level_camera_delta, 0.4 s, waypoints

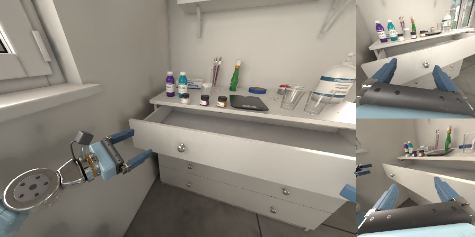R 393 243 168, -46 7 88, 88 -3 47, 94. L -129 254 313, 67 7 74, 70 29 -65, 94. Camera 1103, 0 46 89, 100 0 0

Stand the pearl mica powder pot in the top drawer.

R500454500500500500500 L500454500
